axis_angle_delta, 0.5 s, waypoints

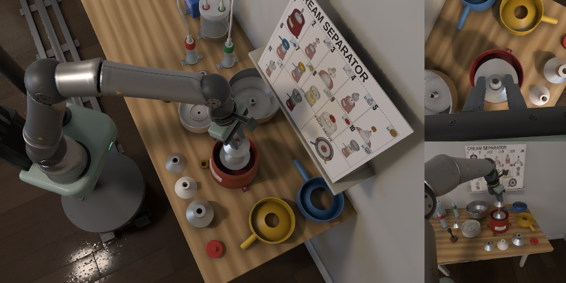R 604 165 1039, 34 -8 -94, -24 -97 0, 28. Base. Camera 647 -172 1934, -11 33 -94, 95 31 -1

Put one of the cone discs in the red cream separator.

position: 0.1 0.1 -5.5; rotation: 0.91 0.41 -0.02 0.4; gripper: 1.8
base: 0.0 0.0 0.0
